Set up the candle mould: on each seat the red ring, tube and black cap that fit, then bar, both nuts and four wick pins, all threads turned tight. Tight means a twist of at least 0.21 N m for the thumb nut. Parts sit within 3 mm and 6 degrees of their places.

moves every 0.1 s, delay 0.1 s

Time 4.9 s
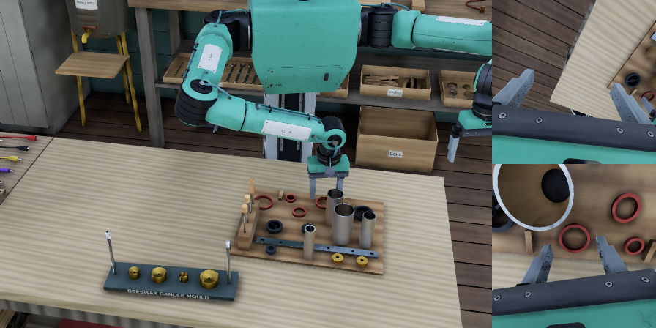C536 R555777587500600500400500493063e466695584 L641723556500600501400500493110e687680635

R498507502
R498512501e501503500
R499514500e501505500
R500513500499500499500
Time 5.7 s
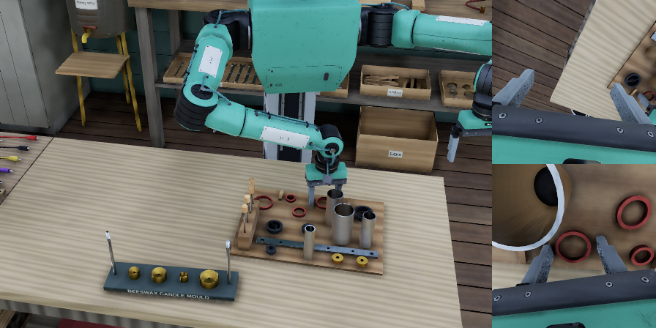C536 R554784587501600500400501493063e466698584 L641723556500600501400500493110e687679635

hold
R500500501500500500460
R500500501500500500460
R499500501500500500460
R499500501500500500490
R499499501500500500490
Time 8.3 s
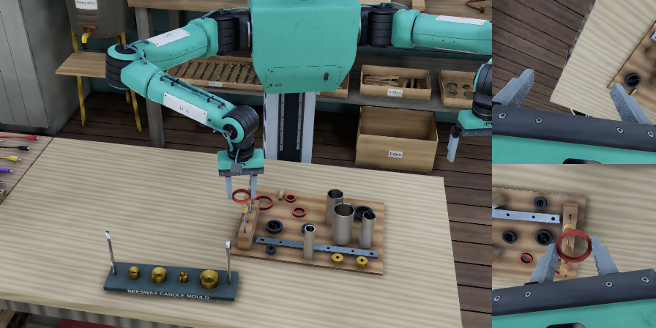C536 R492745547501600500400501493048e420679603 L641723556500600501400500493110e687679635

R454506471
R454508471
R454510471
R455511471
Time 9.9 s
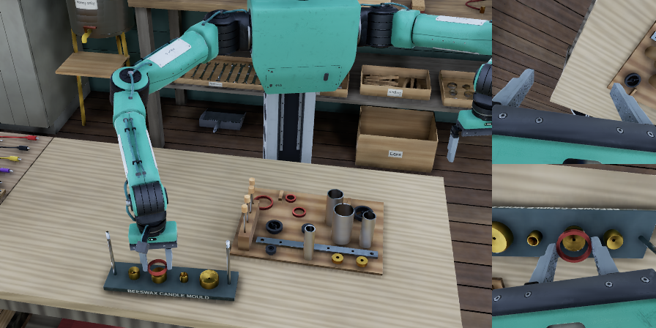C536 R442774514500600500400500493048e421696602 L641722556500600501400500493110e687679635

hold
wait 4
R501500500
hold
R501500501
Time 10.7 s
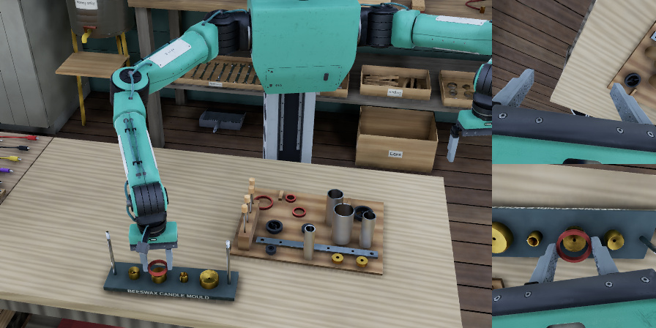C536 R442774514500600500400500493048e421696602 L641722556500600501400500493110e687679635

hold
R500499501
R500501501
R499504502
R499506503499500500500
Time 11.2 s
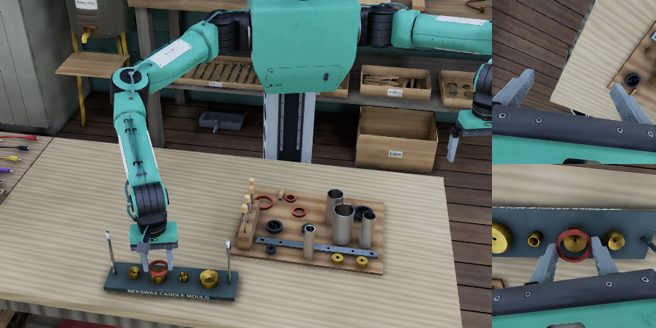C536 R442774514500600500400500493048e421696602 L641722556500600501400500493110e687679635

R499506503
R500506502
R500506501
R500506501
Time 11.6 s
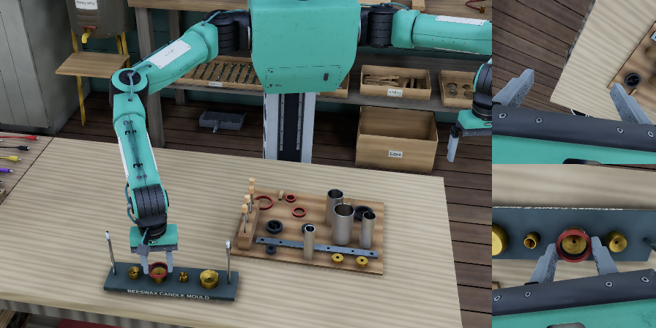C536 R442777515500600499400500493048e420697603 L641722556500600501400500493110e687679635

R500506501
R500507501
R500509501
R500509501
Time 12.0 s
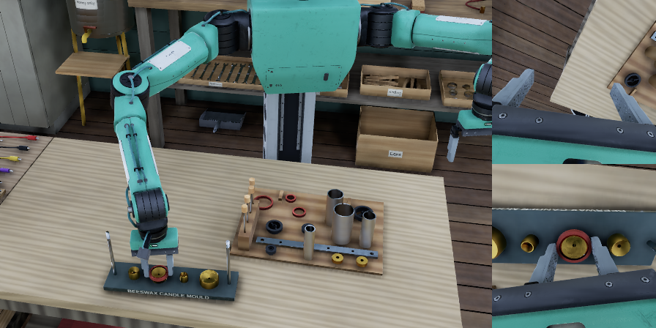C536 R442780515500600499400500493048e421698602 L641722556500600501400500493110e687679635

R500508501
R500505501
hold
hold
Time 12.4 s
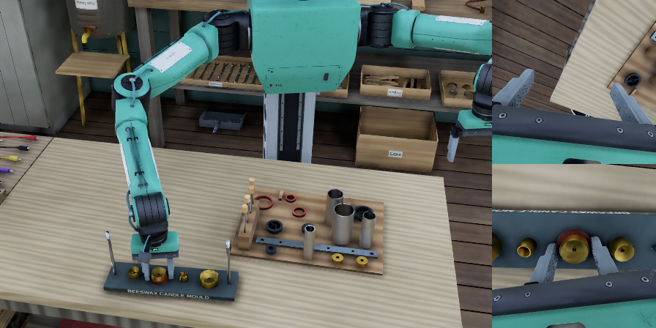C536 R442782515501600499400500493048e421700602 L641722556500600501400500493110e687679635

R500501501500500500513
hold
hold
hold
R499497501
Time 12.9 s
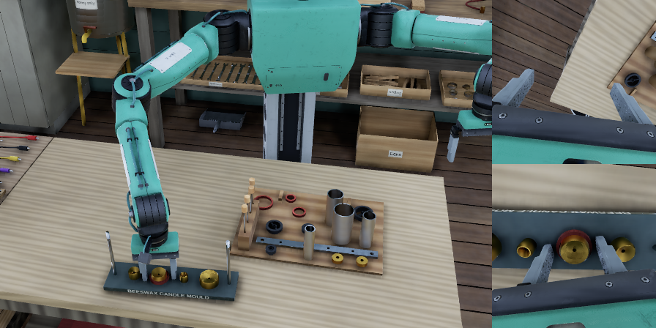C536 R442783515500600499400500493061e421700602 L641723556500600501400500493110e687679635

R499493501
R500486501
R501479501
R504470504e496482501
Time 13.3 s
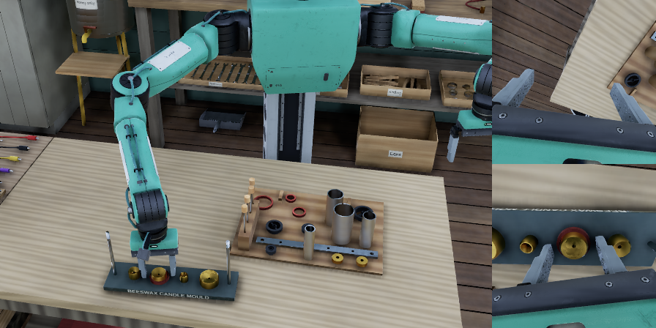C536 R442779515501600499400500493061e421699602 L641722556500600501400500493110e687679635

R510461508
R519457514500499500500
R528460520
R534464523501499500500
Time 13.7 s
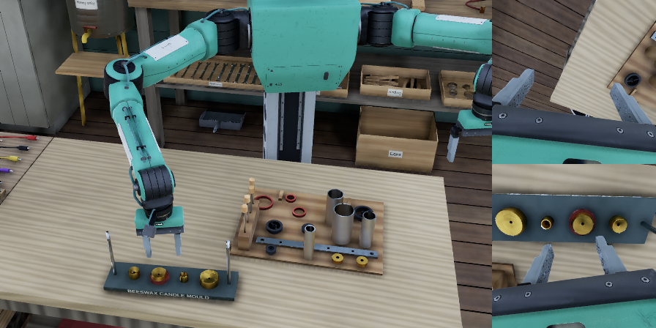C536 R447763519500600499400500492061e417691605 L641723556500600501400500493110e687679636

R538469526501498500500e495482506
R540474528
R542478530
R543481530500498499500
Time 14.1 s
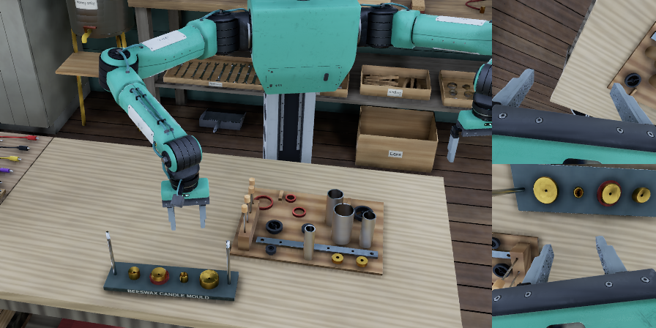C536 R463751529500600499400500490061e414684608 L641723556500600501400500493110e687679635

R544485530
R544487530501498500500e507491495
R546490531501498500500e511490492
R546493531501498500500e512492491
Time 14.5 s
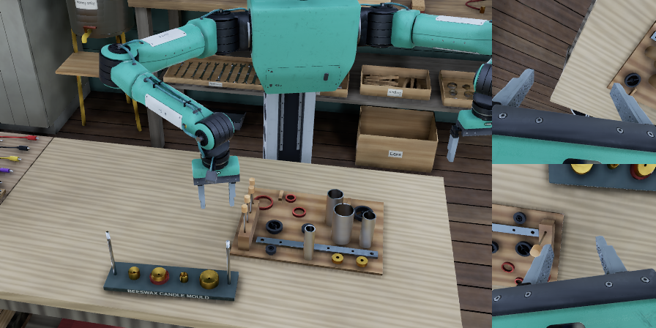C536 R481744541500600499401500488061e415680607 L641722555500600501400500493110e687679635

R545496531501498500500e513496490
R545498531500498499500e515496489
R545502531500498499500e519496487
R545505531500498500500
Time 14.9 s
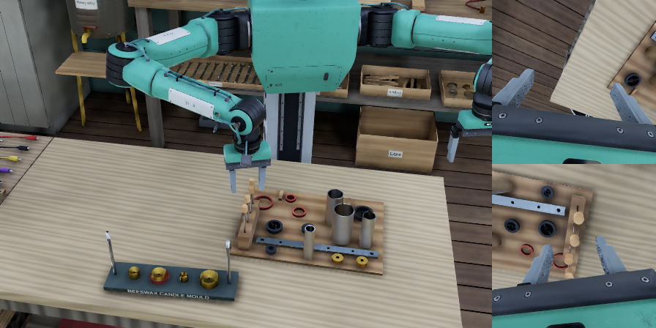C536 R500743554500600499401500485061e420678603 L641723556500600501400500493110e687679635

R545509531501498500500
R544515530
R541520528500498499500
R538527527
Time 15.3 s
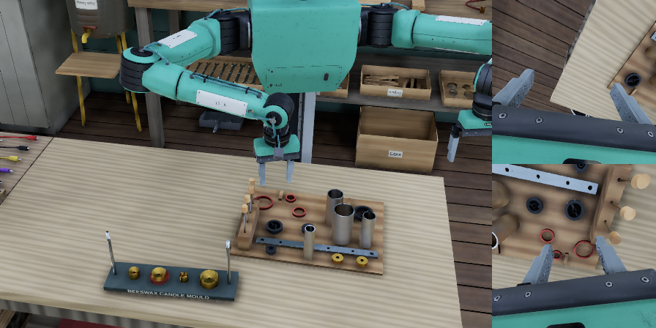C536 R519748566500600500402500483061e431678597 L641723556500600501400500493110e687679635

R534534524500498500500e530515484
R528539519e528518486
R520541514e521520490
R513540510e516521493
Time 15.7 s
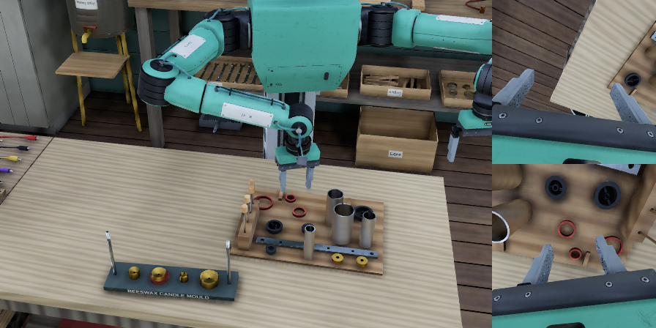C536 R533762575500600500402500480061e442684590 L641723556500600501400500493110e687679635

R506534506
R503526503
R500519501
R500510500
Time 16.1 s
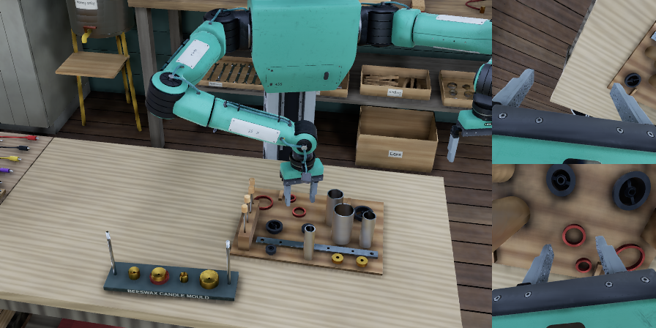C536 R535775577500600500402500480061e447692588 L641723556500600501400500493110e687678635

R499504500
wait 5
R499500501
hold
hold
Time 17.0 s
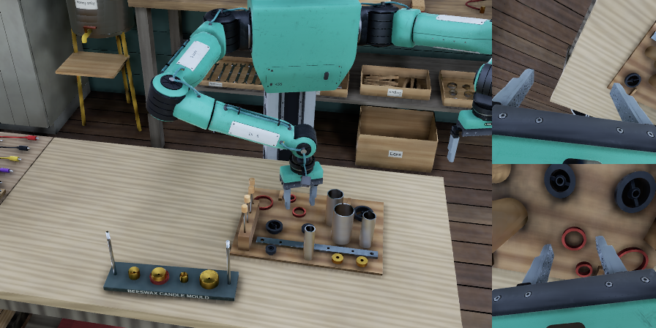C536 R535777577500600500402500480061e447693588 L641723556500600501400500493110e687678636

hold
R500504501500500500492
R500508501
R500512502501499499500
R499514502
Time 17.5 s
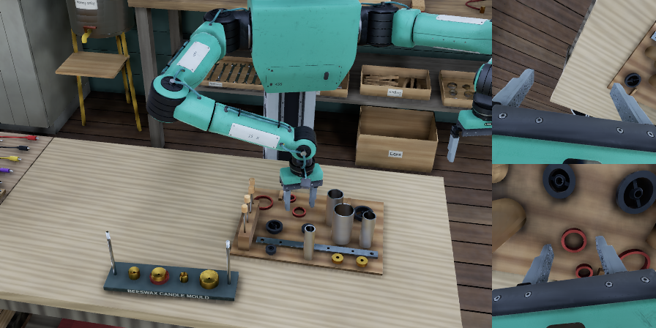C536 R535779577500600500402500480061e448694588 L641723556500600501400500493110e687678635

R499513501500500500500
R499509500
R500505501
R500502501
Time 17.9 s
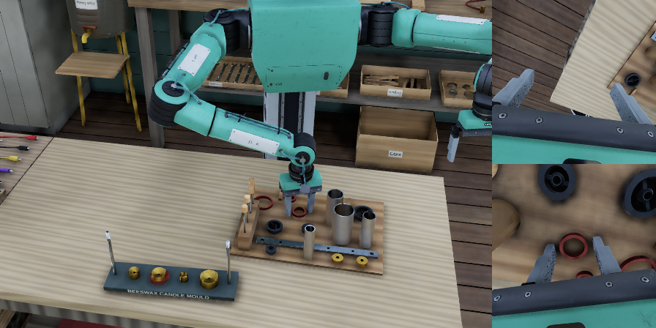C536 R535784577500600501402501480053e448698588 L641723556500600501400500493110e687678635

hold
hold
R500499501500500500460
R500500501500500500460
R500500501500500500460
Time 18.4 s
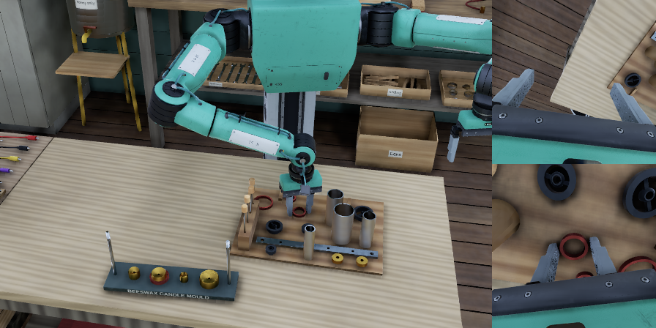C536 R535784578500600501402501480039e448698588 L641723556500600501400500493110e687678635

R499500500500500500490
R499496500500500500490
R499490501500500500490e498492500
R500479501e497485500 Le500504500
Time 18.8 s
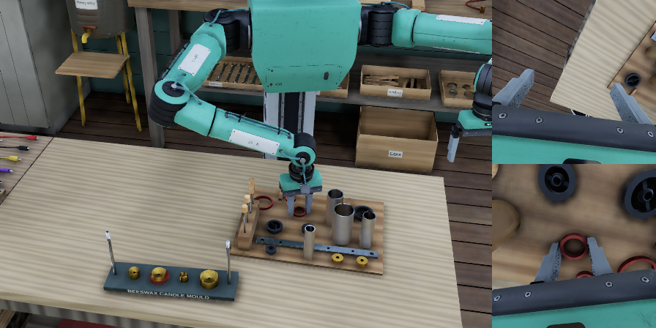C536 R535783577501600501402501480038e448698588 L641723555500600501400500493110e687679636

R499467501e496479500
R497456500
R492449497500499500500
R483450492500498500500
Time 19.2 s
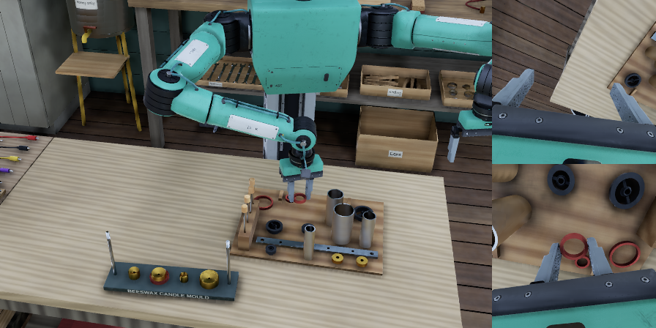C536 R534768577501600501402501480038e446690588 L641723555500600501400500493110e687680635

R474455487500496500500
R466463483500495500500e472479515
R460471479500495500500
R455480476500494500500
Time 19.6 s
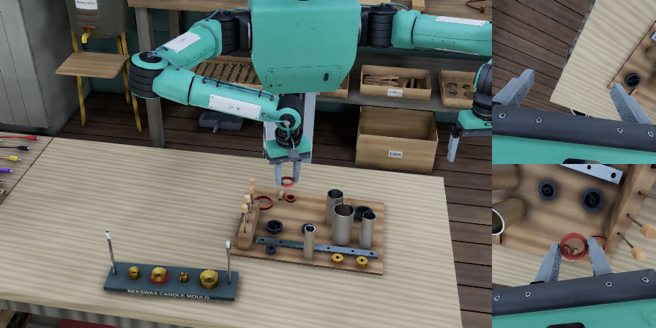C536 R523750571501600500404501474038e436680593 L641722555500600501400500493110e687680635

R452487475500494500500
R451492474500494501500
R451496474500493501500e476500517
R451500474500493501500e477502517
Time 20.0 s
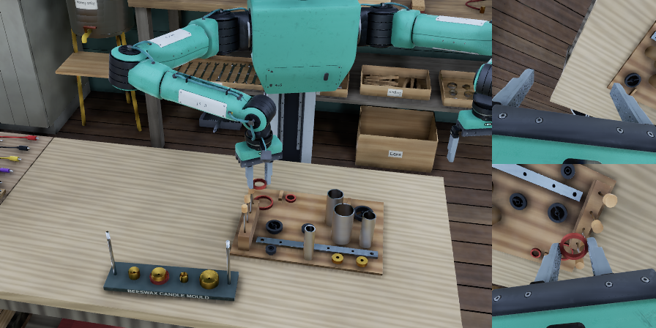C536 R503745560501600501406501465038e423679601 L641723556500600501400500493110e687680635

R451502474499493500500e481503515
R451505474499494500500
R452507474499494500500
R452509474500494501500
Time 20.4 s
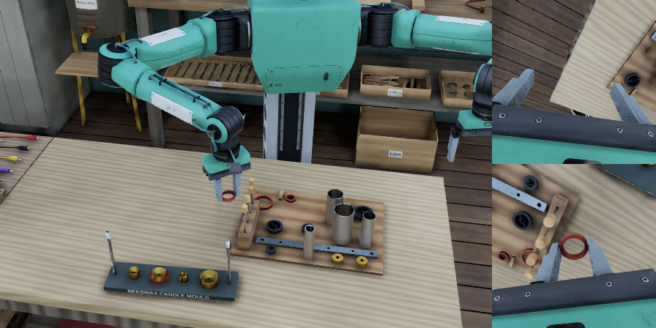C536 R483747548501600501410501456038e414680608 L641723556500600501400500493110e687679635

R452511474500493501500
R452512474499493500500e494505505
R453513475499494500500
R453514475499494500500
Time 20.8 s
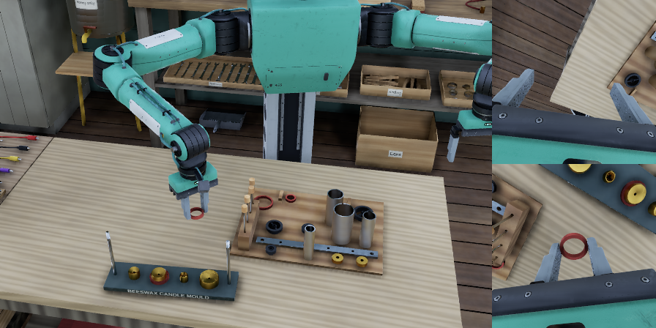C536 R463752537501600501415501448038e410684612 L641723555500600501400500493110e687679635

R454517476500494501500
R454519475499494501500
R456520475499494500500e507509492
R458521477499494500500
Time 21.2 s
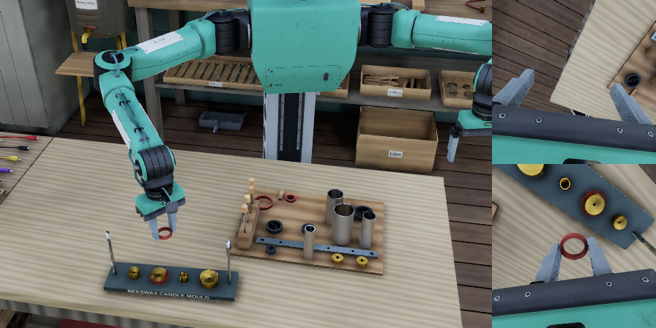C536 R443759527501600501420501440038e409688612 L641722555500600501400500493110e687679635

R461522479499494501500
R468524482499495501500
R476523487
R486520493500498500500
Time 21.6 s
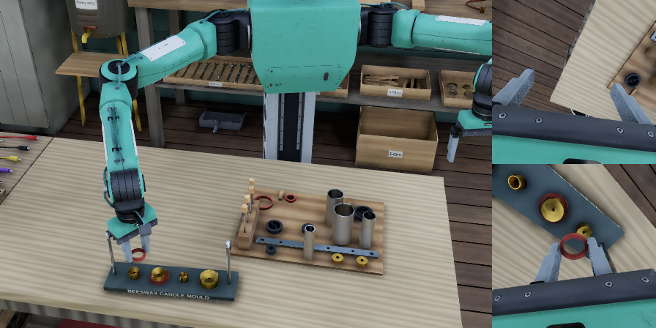C536 R428768518501600501425501434038e413693608 L641723556500600501400500493110e687679635

R495516497
R500510499
R501505501
hold
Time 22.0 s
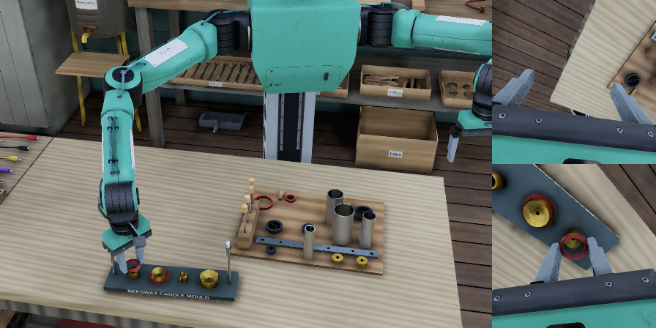C536 R425774517501600501426501433038e416697606 L641722556500600501400500493110e687679635

hold
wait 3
R501499500
hold
R501499501
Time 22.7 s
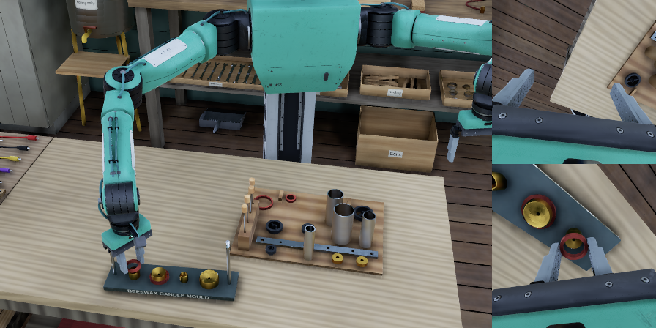C536 R426774516501600501425501433038e416697606 L641722556500600501400500493110e687679635

hold
hold
R500502501500500501500
R500505501
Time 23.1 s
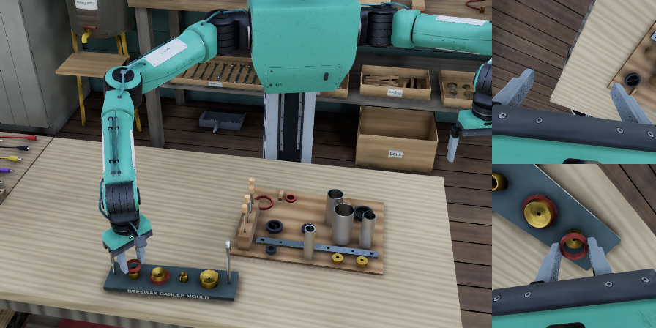C536 R426774517501600501425501433038e416697606 L641722556500600501400500493110e687679635

R500506502500500501500
R499506502
R499505501
R500505501
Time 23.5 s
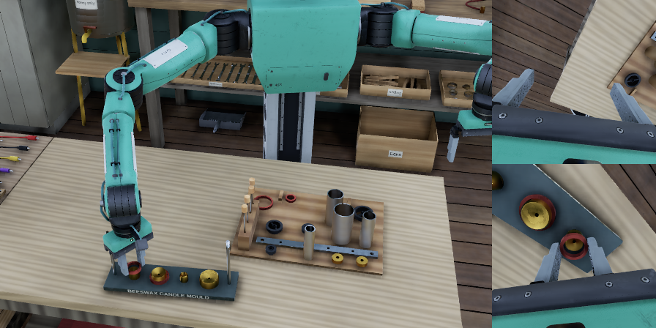C536 R426777517499600501425500433038e416698606 L641722556500600501400500493110e687679635

R501506501
R500507501
R500508501
R500509501e504502496
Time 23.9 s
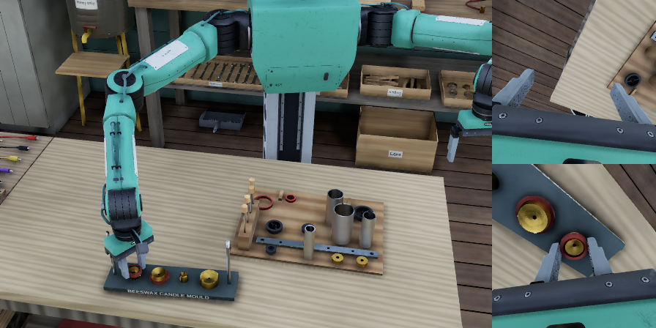C536 R426780517499600501425500433038e417699606 L641722556500600501400500493110e687679635

R500508501
R500506500
hold
R500501501
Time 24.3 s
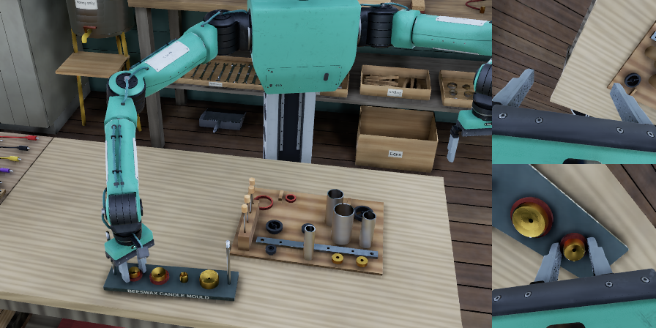C536 R426782517500600501425500433038e417700605 L641722556500600501400500493110e687680635

hold
hold
R500501501500500500513
hold
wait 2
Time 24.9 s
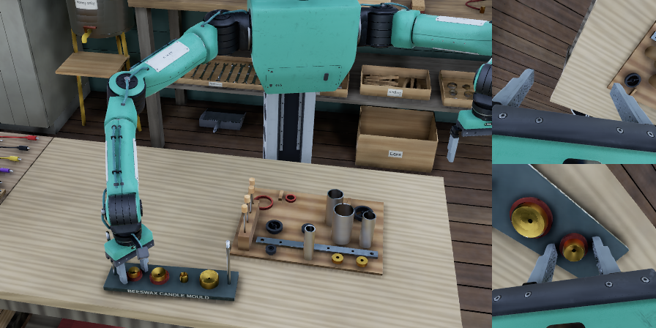C536 R426783517500600501425500433051e418700605 L641723556500600501400500493110e687680635

R500496501
R500490501
R500481501
R500470501
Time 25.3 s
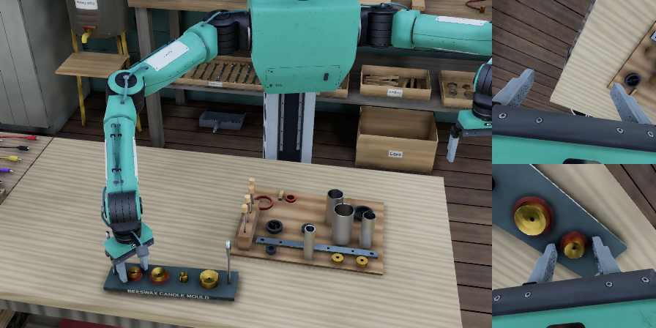C536 R426780517499600501425500433051e417700605 L641722555500600501400500493110e687680635

R507464507
R521463516500499500500e486478511
R532468524500498500500
R537473528500497500500
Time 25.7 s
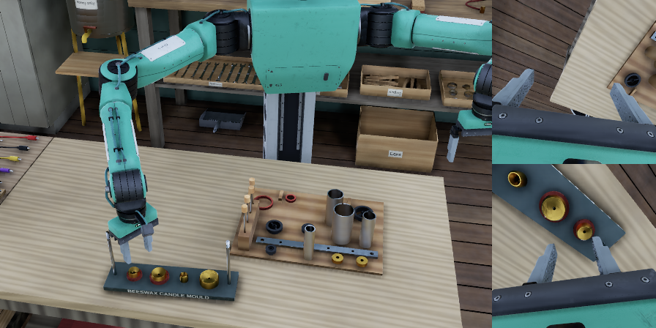C536 R431766521499600501426500433051e413693608 L641722556500600501400500493110e687679635

R539477531501497500500
R541479531501497500500
R542481531500497500500e494489507
R543484532500497499500e497488504
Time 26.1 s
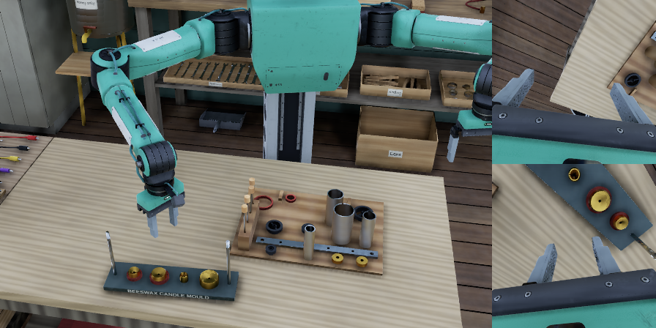C536 R448756533499600500429499430051e407687614 L641723556500600501400500493110e687679635

R543485532501497499500
R543486532501497499500
R544487532501497499500
R544489533500496499500
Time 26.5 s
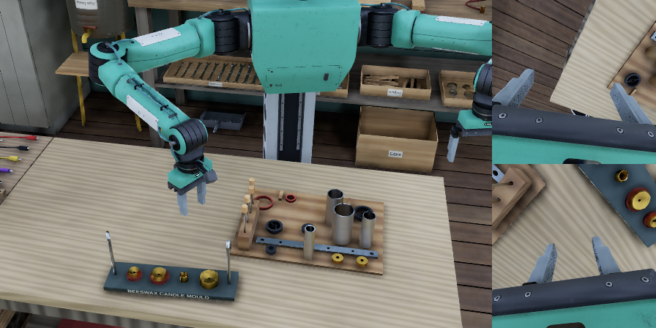C536 R465750546499600500432500427051e406683616 L641722555500600501400500493110e687680635

R544490533500496500500
R544492533501497500500e509492491
R545493533501497499500e513492488
R544495533500497499500e516494486
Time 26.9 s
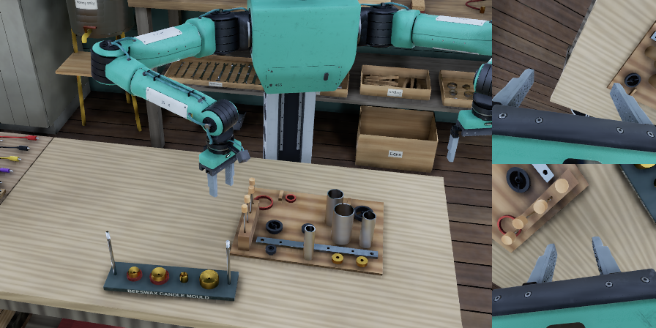C536 R484746559499600500436500424051e408681613 L641722556500600501400500493110e687679635

R544498533500497500500e518495484
R544500532500496500500
R544503533501496499500
R544506533501497499500
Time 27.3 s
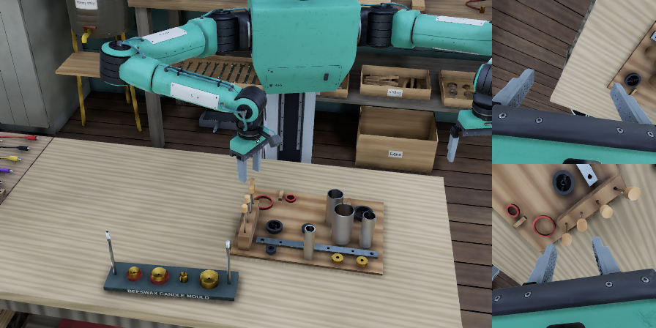C536 R502745572499600500440499420051e416678607 L641722556500600501400500493110e687680635

R543511532500497499500
R541517530500497499500e533504478
R538525528500497500500
R534532526500497500500
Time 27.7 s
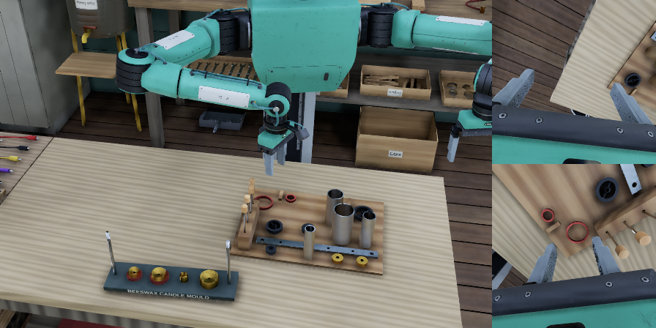C536 R520750585500600500443500418051e427680598 L641722556500600501400500493110e687679635

R526538521
R517542514500499499500
R510540508e513522493
R504535504e508518496 Le499499499
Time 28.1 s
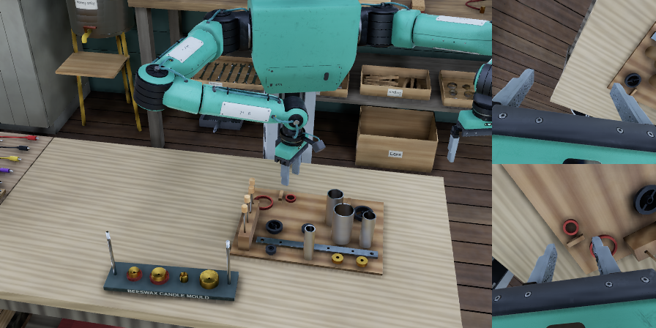C536 R530767592500600500445500416051e439688591 L641723556500600501400500493110e687679635

R501526501
R499518500
R499510501
R500505501
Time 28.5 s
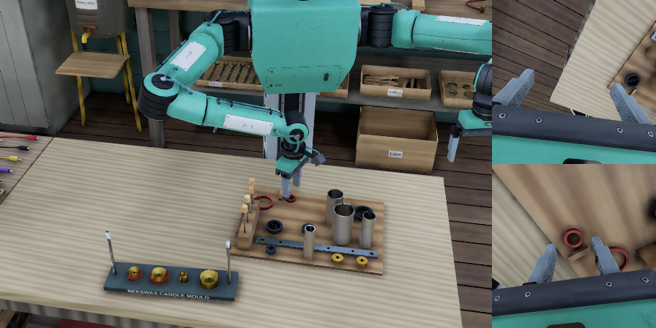C536 R530777593500600500445500416051e442694590 L641722556500600500400500493110e687679635

R500501501
hold
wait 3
R498500501
hold
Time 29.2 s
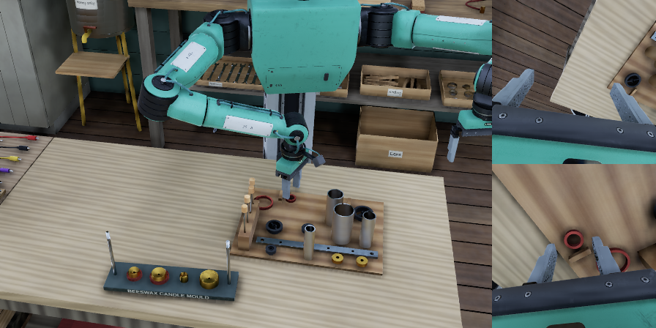C536 R530777593500600500445500416051e442695590 L641723556500600501400500493110e687679635

hold
hold
R500504501500499500494
R500508501
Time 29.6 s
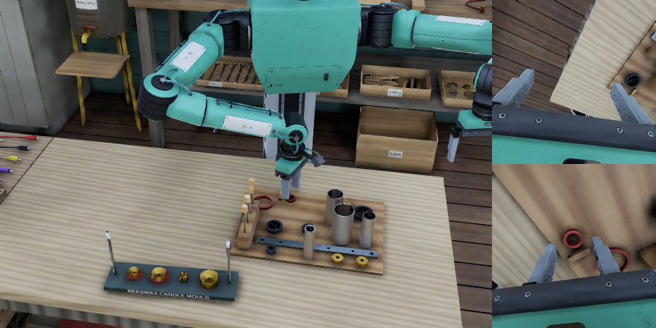C536 R530777593500600500445500416051e441695590 L641723556500600501400500493110e687679635

R500513501
R500514501
R500512501500500499500
R500509501
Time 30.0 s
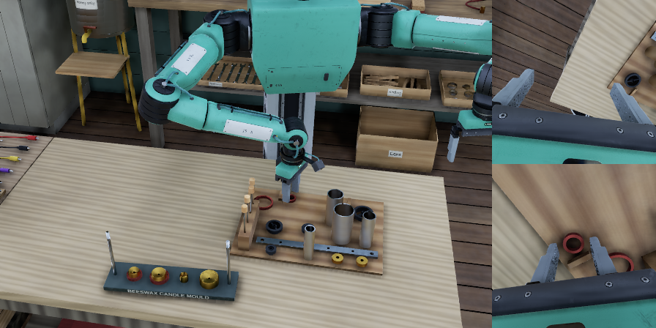C536 R530782593500600500446500416045e442698590 L641723556500600501400500493110e687679635

R500505501
hold
hold
hold
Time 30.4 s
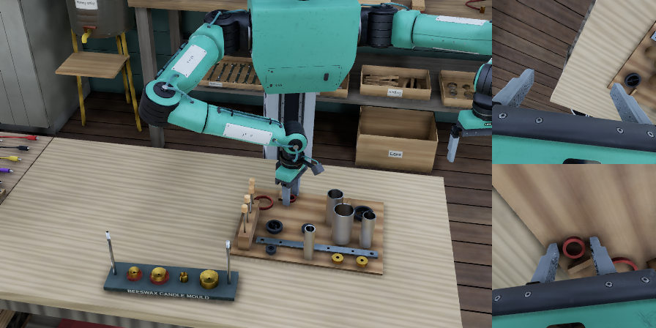C536 R530784593501600501446501416045e442699590 L641723556500600501400500493110e687679635

R500500501500500500460
R500500501500500500460
R499500501500500500469
hold
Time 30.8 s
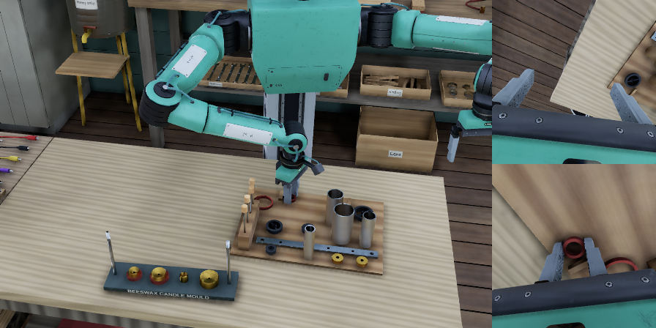C536 R530784593501600501446501416030e442699590 L641723556500600501400500493110e687679635

R499496501
R500490500
R499480499e499486500
R497469498e496478501
